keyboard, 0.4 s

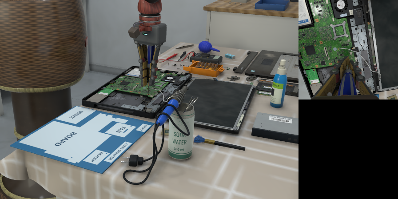R 3 395 1102, 0 100 1, 85 1 -53, 11. Base. Camera 457, 0 39 92, 100 -1 0

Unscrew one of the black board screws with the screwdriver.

> d2 r1 s2 e44 x9
